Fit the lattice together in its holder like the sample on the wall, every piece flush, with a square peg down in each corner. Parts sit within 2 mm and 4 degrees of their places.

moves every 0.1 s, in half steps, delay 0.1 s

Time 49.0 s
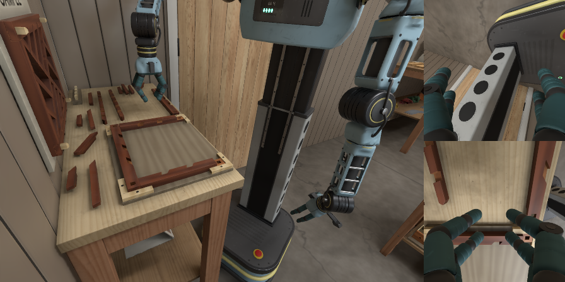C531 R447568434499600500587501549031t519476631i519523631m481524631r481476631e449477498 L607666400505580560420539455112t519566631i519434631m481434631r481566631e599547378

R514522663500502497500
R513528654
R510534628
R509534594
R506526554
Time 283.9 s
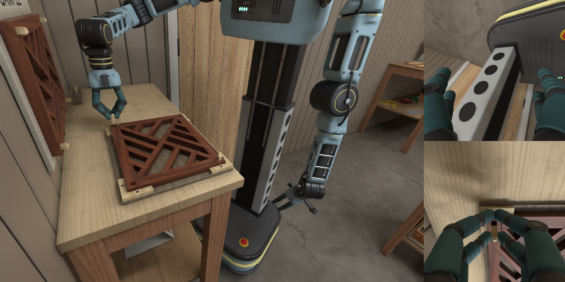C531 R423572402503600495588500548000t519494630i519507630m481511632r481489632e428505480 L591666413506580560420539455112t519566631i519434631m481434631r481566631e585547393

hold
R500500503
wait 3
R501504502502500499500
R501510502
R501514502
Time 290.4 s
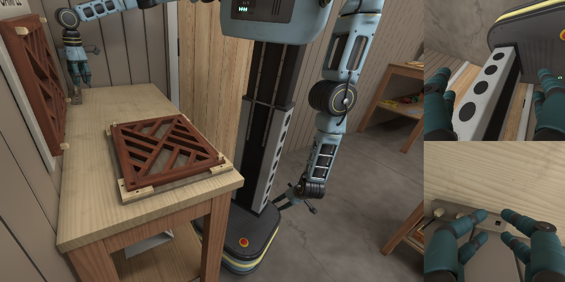C531 R364569467497600497562499422017t519483631i519516631m481517631r481483631e429491503 L591666413506580560420539455112t519566631i519434631m481434631r481566631e584547392

R466522541
R486512518502512503500
hold
hold
hold
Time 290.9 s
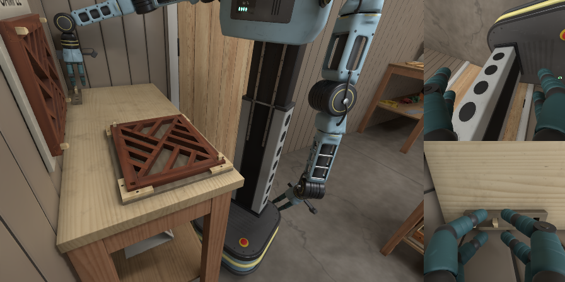C531 R358572474496600498549500413017t519483631i519516631m481517631r481483631e429494500 L591666413506580560420539455112t519566631i519434631m481434631r481566631e584547392

R503498500500500500500
R503500500
R504512499
R506526498
R507534499498498501500
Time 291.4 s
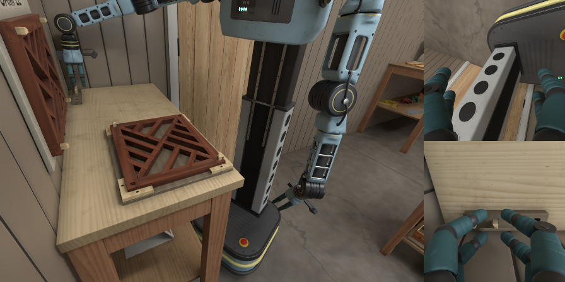C531 R358574474496600498549500413017t519483631i519516631m481517631r481483631e429495499 L591666413506580560420539455112t519566631i519434631m481434631r481566631e584547392

R506534501
R504526502
R503518500500500500500t500505500i500495500m500496500r500504500e497506487
R503510500
Rt500505500m500496500r500504500
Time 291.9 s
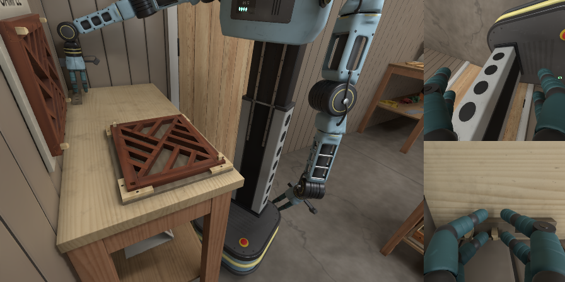C531 R358580474496600497549500413013t519485631i519515631m481515631r481484631e429497497 L591666413506580560420539455112t519566631i519434631m481434631r481566631e584547392

Rt500505500i500495500m500496500r500504500
Rt500505500i500495500m500496500r500504500
Rt500505500i500495500m500496500r500504500
Rt500505500i500495500m500501500r500499500
R503492500t500501499i500499499m500498499r500502499
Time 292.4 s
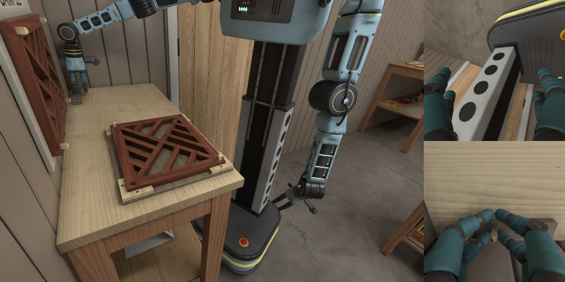C531 R358580474496600497549500413000t519493631i519508631m481511631r481488631e429497497 L591666413506580560420539455112t519566631i519434631m481434631r481566631e584547392

R503484500t500503498i500495497m500493497r500507497
R501472502t500502498i500496497m500494498r500507498
R503464500t500505497i500491496m500490496r500511496
R501460502t500502499i500497499m500495498r500505498
R503464500
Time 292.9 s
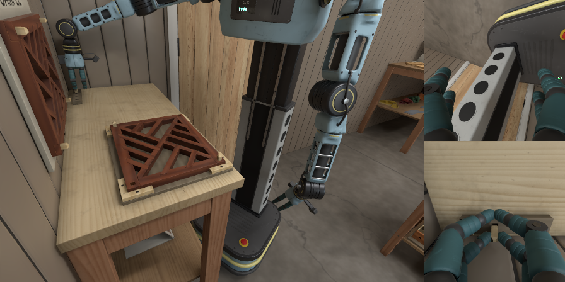C531 R358576474496600497549500413000t519494630i519506630m481511631r481489631e429495498 L591666413506580560420539455112t519566631i519434631m481434631r481566631e584547392

R503474500t500501500
hold
hold
R503496500
hold
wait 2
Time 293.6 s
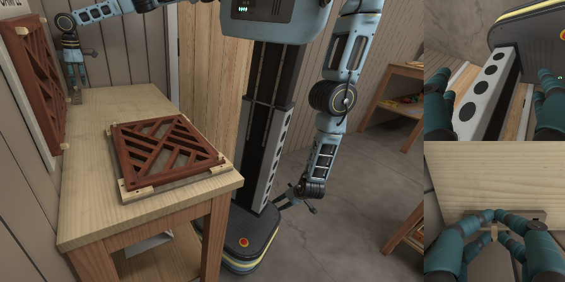C531 R358572474496600497549500413000t519493630i519507630m481511631r481489631e429493500 L591666413506580560420539455112t519566631i519434631m481434631r481566631e584547392

hold
hold
R504496499
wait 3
R519486495500494500500
R539476488500484500500
R574472475500470500500
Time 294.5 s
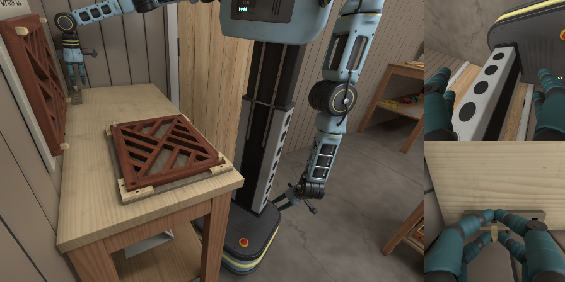C531 R359572474496600497550500413000t519493630i519507630m481511631r481489631e429492501 L591666413506580560420539455112t519566631i519434631m481434631r481566631e584547392

R607476465500458500500
R632482455500450500500
R645490448499446498500
R648496446498444497500
R648500446498442497500
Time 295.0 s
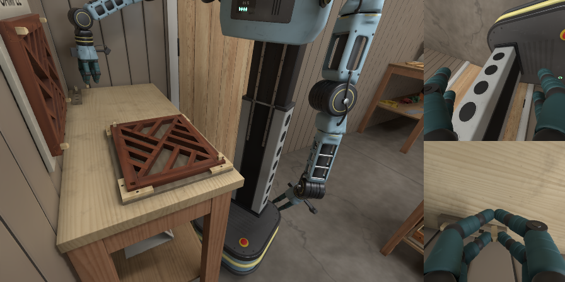C531 R378568467495600497572501430000t519493630i519507630m481511631r481489631e434480513 L591666414506580560420539455112t519566631i519434631m481434631r481566631e584547392

R648498446499442496500
R647498444500442497500
R645498443500444497500
R645500443499444498500
R645500443499444498500
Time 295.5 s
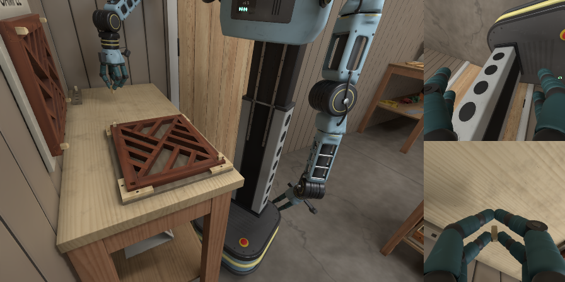C531 R411568454498600495595501468000t519493630i519507630m481511631r481489631e437473517 L591666413506580560420539455112t519566631i519434631m481434631r481566631e584547392

R644498441499442498500
R643498440499442498500
R643498440499444498500
R642498438499444498500
R642500438499444498500
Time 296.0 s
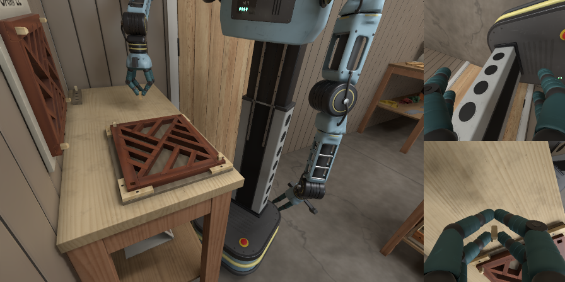C531 R437568443500600495600501504000t519493630i519507630m481511631r481489631e434478514 L591666413506580560420539455112t519566631i519434631m481434631r481566631e584547392

R639504438500444500500e480606432
R633512443500446500500 Le499500498
R609520451500456500500
R580524466500468500500
R546520482500482500500
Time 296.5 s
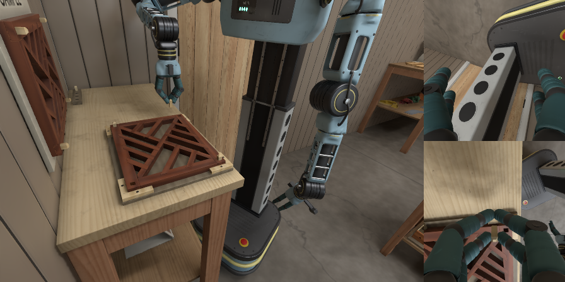C531 R466570430502600495590500544000t519493630i519507630m481511631r481489631e431503498 L591666413505580560420539455112t519566631i519434631m481434631r481566631e584547392

hold
R509504498
hold
hold
hold
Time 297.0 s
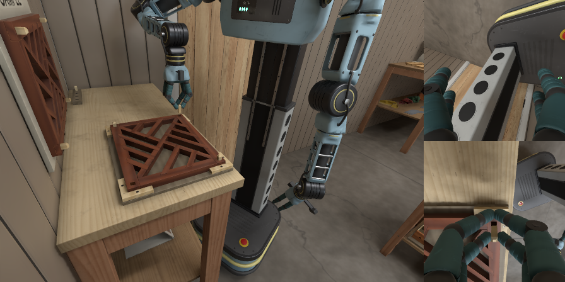C531 R470572428502600495587500549000t519493630i519507630m481511631r481489631e431505496 L591666413505580560420539455112t519566631i519434631m481434631r481566631e584547392

hold
hold
R501500502
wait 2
R500506503499500498500
R500512503
R500516503
R500516503
R501514502
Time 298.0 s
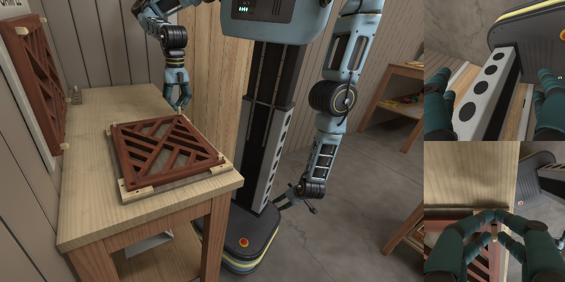C531 R470574428503600495587500549000t519493630i519507630m481511631r481489631e432505496 L591666413506580560420539455112t519566631i519434631m481434631r481566631e584547392

R503514500
R503514500
R501514502
R501512502
R501512502
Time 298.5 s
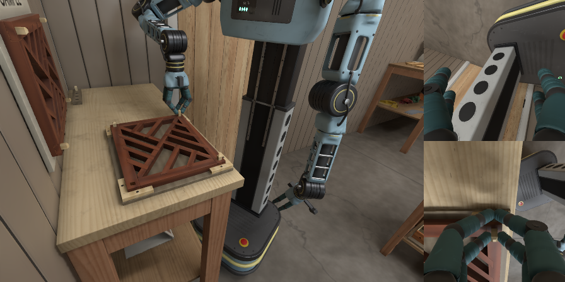C531 R470578428503600495587500549000t519493630i519507630m481511631r481489631e432506496 L591666413505580560420539455112t519566631i519434631m481434631r481566631e584547392

hold
R503506500
hold
hold
hold
Rt500499499i500500499m500498499r500503499
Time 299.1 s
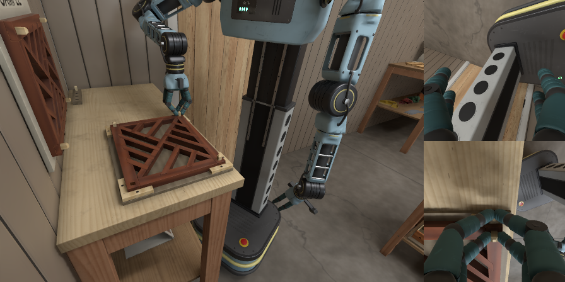C531 R470579428503600495587500549000t519493630i519507630m481511631r481489631e432507496 L591666413505580560420539455112t519566631i519434631m481434631r481566631e584547392

Rt500494500i500505500m500502500r500498500
Rt500491501i500509501m500505501r500496501
R501502502t500492501m500505501r500495501
Rr500494501
Rm500502500r500494501
Rr500493501
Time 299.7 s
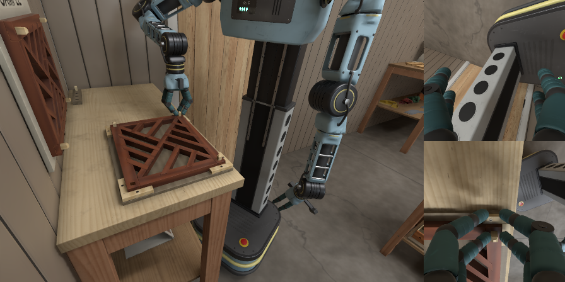C531 R470579428503600495587500549014t519484631i519515631m481515631r481488630e432507496 L591666413505580560420539455112t519566631i519434631m481434631r481566631e584547392

R500498500r500495501
R500484500
R500470500t500505500i500495500m500495500r500501501
R502468499r500503501
R502478499t500505500i500495500m500495500
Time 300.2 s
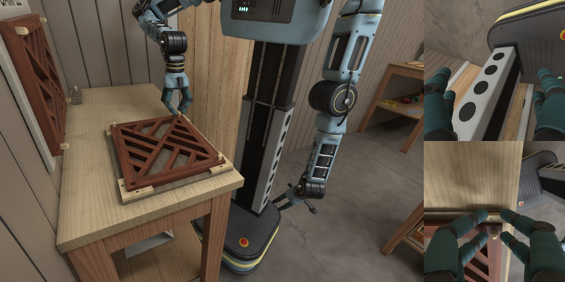C531 R470577428503600495587500549014t519485631i519515631m481516631r481483631e432506496 L591666413506580560420539455112t519566631i519434631m481434631r481566631e584547392

R502490499t500505500i500495500m500495500r500505500
R502500499t500505500i500495500m500495500r500506500
R500504500t500505500i500495500m500495500r500506500
R501506502t500505500i500495500m500495500r500506500
Rm500496500r500506500
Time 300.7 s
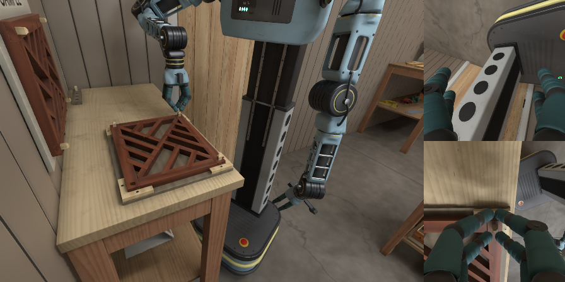C531 R470575428503600495587500549000t519493631i519507631m481507631r481491631e432506496 L591666413505580560420539455112t519566631i519434631m481434631r481566631e584547392

R503504500t500504498i500494497m500494497r500506497
R503504500t500505498i500492497m500494497r500506497
R503506500i500493497
R501504502i500492497m500494498r500506498
hold
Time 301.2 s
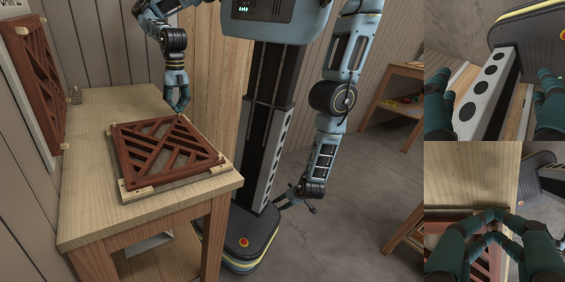C531 R470576428503600495587500549000t519494631i519507632m481506631r481493631e432506496 L591666413505580560420539455112t519566631i519434631m481434631r481566631e584547392

Ri500493497
Rt500504498m500496498r500504498
hold
Ri500494497m500496498
Rt500503498m500496498
Rm500497498r500503498
R501496502m500498498
R501486502r500503498
R501476502t500502499i500497498m500499499r500502499
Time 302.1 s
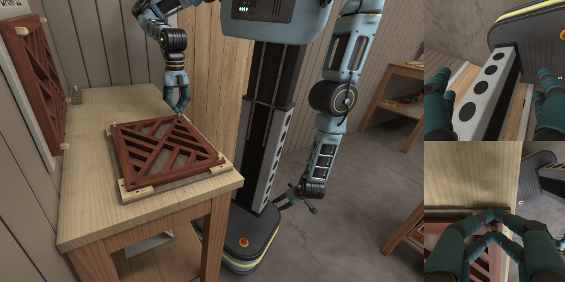C531 R470576428503600495587500549000t519494631i519506631m481505630r481493631e432506496 L591666413505580560420539455112t519566631i519434631m481434631r481566631e584547392

R503468500t500495500i500504499m500506500r500495500
R494466505501504502500t500489500i500510500m500512501r500489501
R477464513501510502500t500488500i500512500m500513501r500488500
R447468526501522502500t500492500i500509500m500509501
R412474543500536503500i500505500r500496500
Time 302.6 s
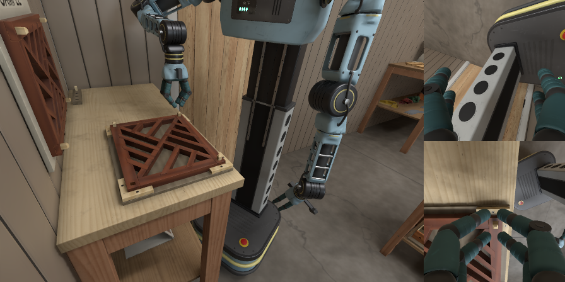C531 R468570429502600495588500547012t519485631i519513631m481514631r481485631e431503497 L591666413505580560420539455112t519566631i519434631m481434631r481566631e584547392

R380484558500546503500i500501500m500501500
R365492567500552503500r500501500
R357498570500556503500t500501500m500499500
R354498570498556504500
R354500570498556504500
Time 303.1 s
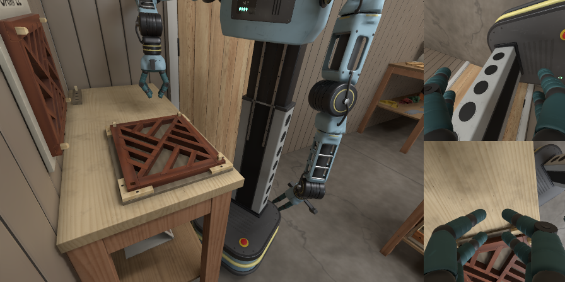C531 R445567440500600495598501518019t519482631i519518631m481518631r481482631e433483512 L591666414505580560420539455112t519566631i519434631m481434631r481566631e584547392

R354500570496556505500r500501500
R354500570496556505500i500499500m500499500
R354500570495556504500r500501500
R354500570495556504500
R356500572495556504500
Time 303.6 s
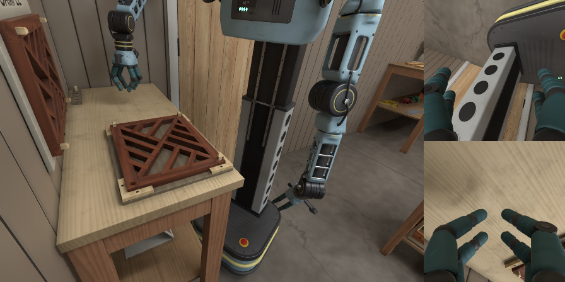C531 R412568455495600493596503474018t519483631i519517631m481517631r481483631e438470518 L591666413505580560420539455112t519566631i519434631m481434631r481566631e584547392

R357500570495556504500
R356502569495556504500
R356502569495556504500
R356502569495556504500
R357504568495556504500
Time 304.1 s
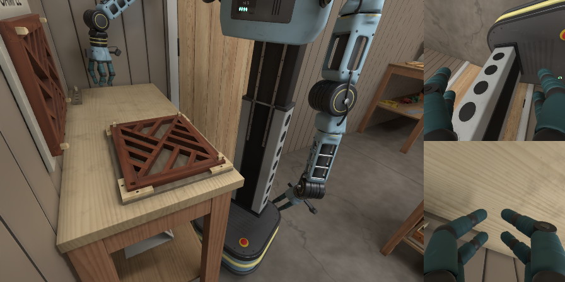C531 R381568470491599492578502438017t519483631i519517631m481517631r481483631e436475516 L591666414506580560420539455112t519566631i519434631m481434631r481566631e584547392

R362510567495554504500
R380518558495548504500
R409528546495540504500
R444528529498526504500
R473520514500514503500
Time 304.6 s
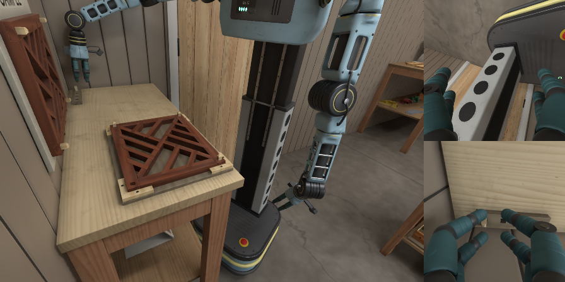C531 R356571481488599491554499416017t519483631i519517631m481517631r481483631e431488507 L591666413506580560420539455112t519566631i519434631m481434631r481566631e584547392

hold
hold
hold
hold
hold
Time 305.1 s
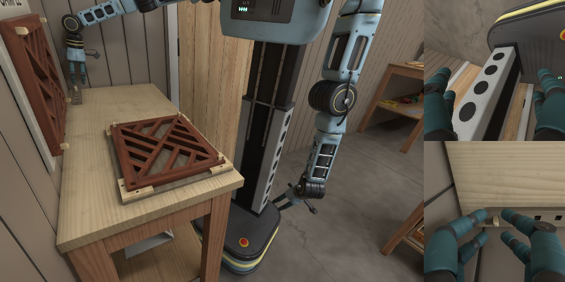C531 R353573483487599492549500413017t519483631i519517631m481517631r481483631e430492504 L591666413506580560420539455112t519566631i519434631m481434631r481566631e584547392

hold
R504496499
R506496498
hold
hold
hold
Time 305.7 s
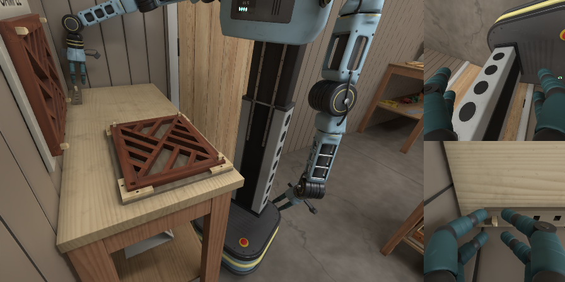C531 R353573483486599492549500413017t519483631i519517631m481517631r481483631e430491504 L591666413506580560420539455112t519566631i519434631m481434631r481566631e584547392

R504512502
R505526504
R507534502
R506534501
R503526500
R502518499t500504500i500495500m500495500r500504500
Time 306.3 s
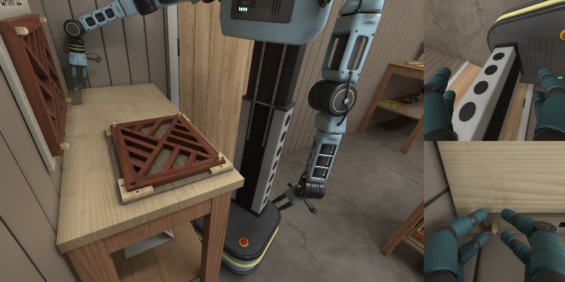C531 R353578483487599492549500413017t519483631i519517631m481517631r481483631e430494502 L591666413506580560420539455112t519566631i519434631m481434631r481566631e584547392

R503508500
R503504500t500505500m500495500r500504500
Rt500505500i500495500m500495500r500504500
Rt500505500i500495500m500495500r500504500
R503498500t500505500i500495500m500495500r500504500
